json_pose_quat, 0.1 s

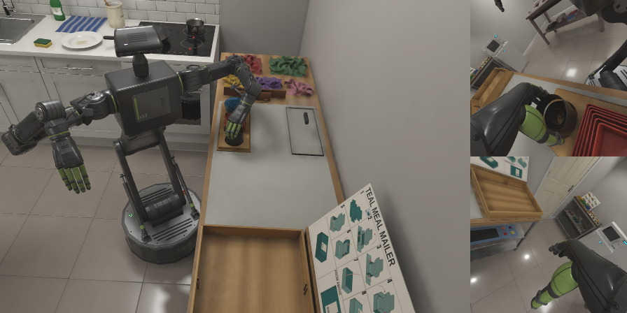R 433 -372 309, 0 0 -100, 100 0 0, 96, tips 15 -12 123, 21 106 124, 4 106 125, -13 107 122, -28 104 102. L 256 339 89, 1 0 -100, -32 95 0, 85, tips 16 2 125, 21 -99 126, 4 -97 125, -13 -94 121, -28 -96 107. Base. Camera 1324 -383 1140, -60 41 -69, 53 85 5
{"right": {"position": [0.433, -0.372, 0.309], "rotation": [0.001, -0.707, -0.707, 0.000], "gripper": 0.096, "thumb": [0.015, -0.012, 0.123], "index": [0.021, 0.106, 0.124], "middle": [0.004, 0.106, 0.125], "ring": [-0.013, 0.107, 0.122], "little": [-0.028, 0.104, 0.102]}, "left": {"position": [0.256, 0.339, 0.089], "rotation": [0.006, -0.161, 0.987, 0.001], "gripper": 0.085, "thumb": [0.016, 0.002, 0.125], "index": [0.021, -0.099, 0.126], "middle": [0.004, -0.097, 0.125], "ring": [-0.013, -0.094, 0.121], "little": [-0.028, -0.096, 0.107]}, "base": [0.000, 0.000, 0.000]}

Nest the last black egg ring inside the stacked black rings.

{"left": {"position": [0.257, 0.338, 0.075], "rotation": [0.010, -0.162, 0.987, -0.002], "gripper": 0.071, "thumb": [0.015, -0.009, 0.126], "index": [0.021, -0.095, 0.127], "middle": [0.004, -0.089, 0.125]}}
